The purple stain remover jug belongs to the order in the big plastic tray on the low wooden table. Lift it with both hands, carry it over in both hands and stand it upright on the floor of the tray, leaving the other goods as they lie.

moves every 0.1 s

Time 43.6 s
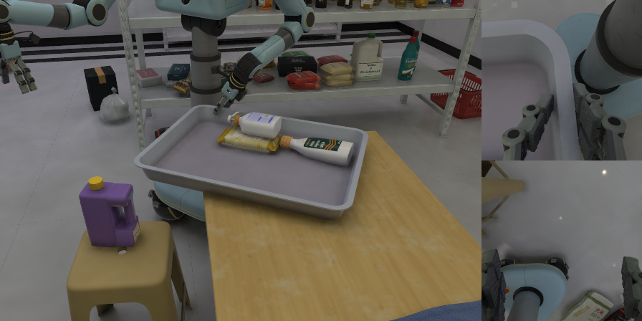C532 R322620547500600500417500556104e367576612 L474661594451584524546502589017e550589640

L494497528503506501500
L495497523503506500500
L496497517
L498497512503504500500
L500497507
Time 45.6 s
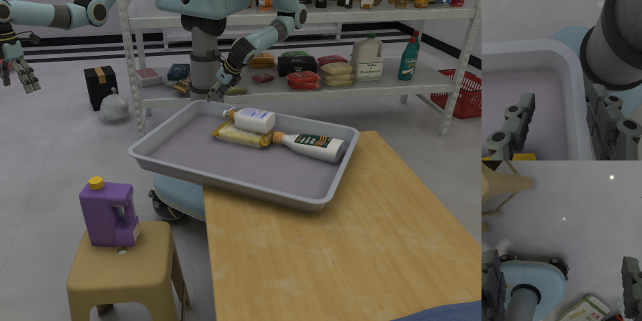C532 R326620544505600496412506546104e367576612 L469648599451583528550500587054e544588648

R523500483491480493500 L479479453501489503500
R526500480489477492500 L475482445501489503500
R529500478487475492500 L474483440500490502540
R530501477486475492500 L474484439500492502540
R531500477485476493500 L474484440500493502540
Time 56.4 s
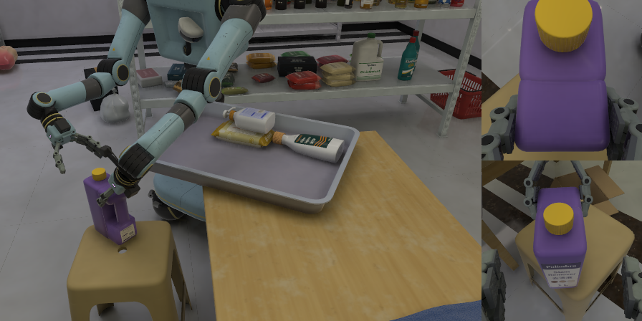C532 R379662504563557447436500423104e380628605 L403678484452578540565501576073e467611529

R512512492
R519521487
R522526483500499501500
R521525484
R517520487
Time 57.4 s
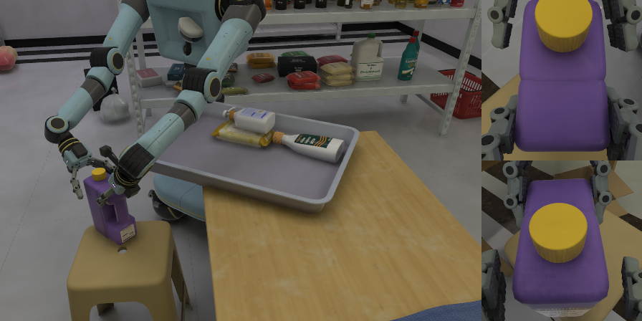C532 R391678494563558448436500423104e380615594 L403678484452578540565501576073e467611529

R500500500500500500460
R500499500500500500460
R500499501500500500460
R500499501500500500460
R501499501500500500460
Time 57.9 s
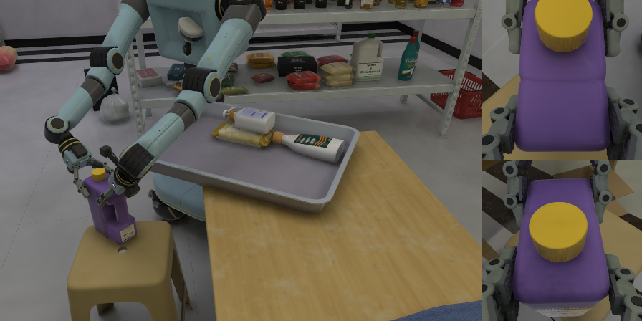C532 R391678495563558448436500423079e380614594 L403678484452578540565501576073e467611529

R500499500500501500490
R500499500500501500490
R500499500500500500490
hold
hold
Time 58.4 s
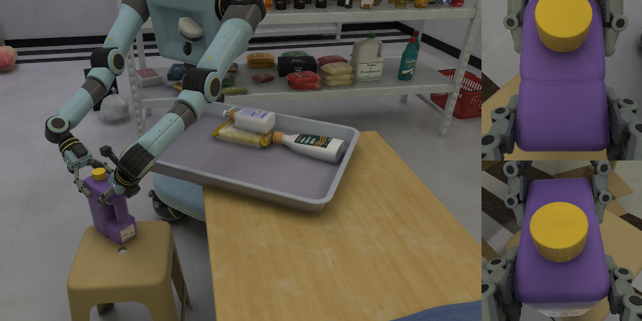C532 R391678495563558448436500423073e380615594 L403678484452578540565501576073e467611529

R500495499 L500495501
R500489500 L500489501
R499478502 L499479502
R498470504 L498470505
R496463510 L495464511
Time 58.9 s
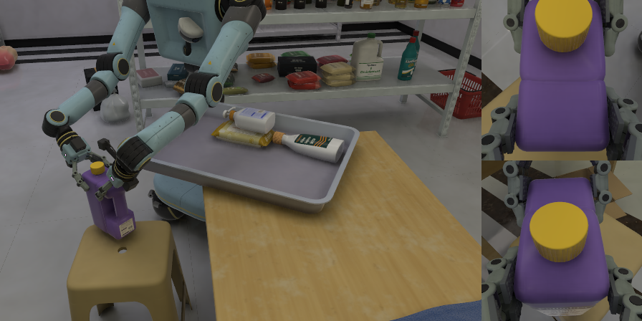C532 R391671495563558448436500423073e384622598 L403671485453578540565500576072e468616531

R493459516 L493460516
R493462517 L493462517501500501490
R495470514 L494470514
R497483508 L497483507
R499492503
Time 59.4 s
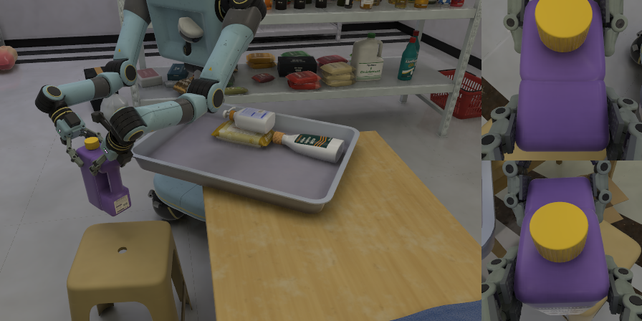C532 R388656502563558448436500423073e387629603 L400656492453579540565500576072e469622536

hold
hold
hold
hold
hold
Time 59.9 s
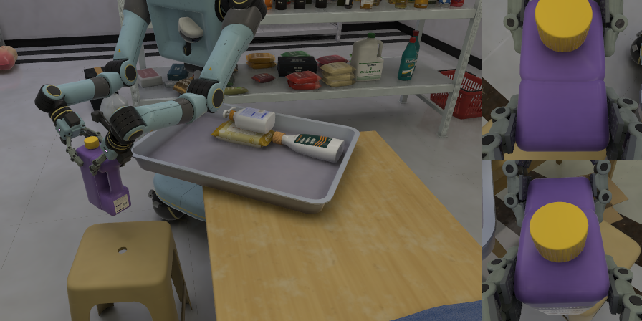C532 R388656502563558448436500423073e387629603 L400656492453578540565500576072e469622536

R500496501 L500496501
R500492501e500496501 L500492501e500494499
R500486501e500489501 L500487501500500501500e500487500
R501481501e500482501 L500481501e500479500
R500476501499500500500e499477501 L500478501e501474500
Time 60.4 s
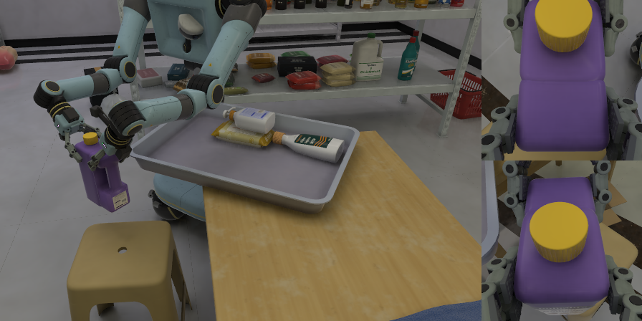C532 R388653502563558448436500423073e387625604 L400652492453579540565501576072e468618536

R500473501e499474501 L500475501e500472500
R500469501e499473501 L500471501e500471500
R501470501e499474501 L501472501e500472500
R501473501e499475501 L501475501e500473500
R500476501e499475501 L501478501e501474500
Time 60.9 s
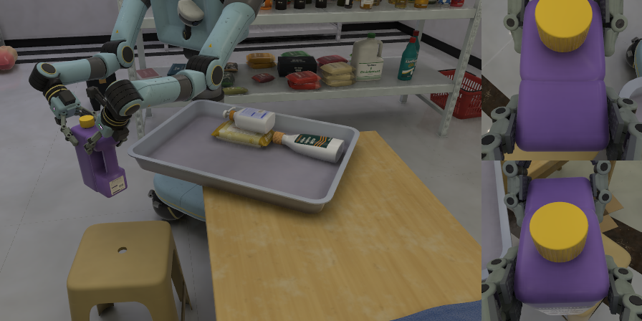C532 R388638502562559448436500423073e387611604 L400638492452578540565501576072e469603537

R500476501e499475501 L500478501e500473500
R500477501e499475501 L500478501e500473500
R500476501e499475501 L500477501e500473500
R500477501e499476501 L501478501e500473500
R500475501e499476501 L500477501e500473500
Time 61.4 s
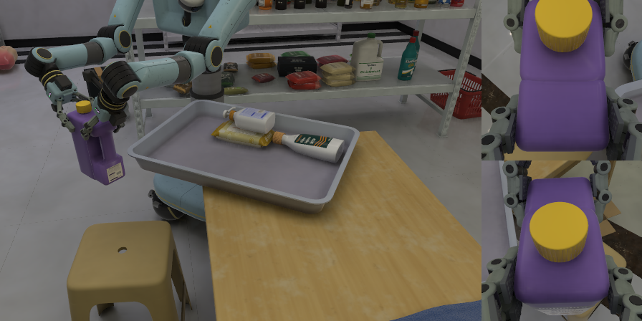C532 R388627502562558448436500423073e386597604 L400627491452578540565501576072e469589537

R500477501e499476501 L501478501e500474500
R500477501e499476501 L500478501e500474500
R500477501e499476501 L501478502e500474500
R500475501e499476501 L500477502e500473500
R500476501e499476501 L501478501e500473500
